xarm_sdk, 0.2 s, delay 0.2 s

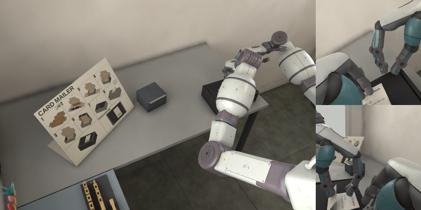R 810 -174 109, -24 59 -77, 61 71 35, 6, tips 21 45 153, 30 70 155, 6 71 155. L 765 -90 112, -7 -9 -99, -99 8 6, 27, tips 22 -34 153, 30 -81 155, 6 -82 154. Base. Camera 41 733 1081, 59 -31 -75, -47 -88 0
right.set_servo_cartesian([809.7, -174.1, 109.1, 155.8, -31.9, 152.4])
right.set_gripper_position(40)
right.move_thumb(21.2, 44.9, 153.4)
right.move_index(29.8, 70.4, 154.7)
right.move_middle(5.6, 71.2, 154.6)
left.set_servo_cartesian([765.1, -89.7, 111.7, 176.5, -5.2, -94.5])
left.set_gripper_position(191)
left.move_thumb(21.5, -34.2, 153.3)
left.move_index(29.6, -81.1, 154.5)
left.move_middle(6.1, -81.6, 154.2)
base.move(0.0, 0.0, 0.0)

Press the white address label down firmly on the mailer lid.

right.set_servo_cartesian([809.3, -175.7, 96.0, 155.9, -31.8, 152.4])
right.set_gripper_position(42)
right.move_thumb(20.7, 44.3, 153.3)
right.move_index(30.0, 70.3, 154.9)
right.move_middle(5.7, 71.1, 154.6)
left.set_servo_cartesian([767.0, -89.6, 97.1, 174.5, -6.0, -94.4])
left.set_gripper_position(177)
left.move_thumb(21.5, -36.2, 153.3)
left.move_index(29.6, -81.0, 154.5)
left.move_middle(6.0, -81.6, 154.2)
base.move(0.0, -0.1, 0.0)
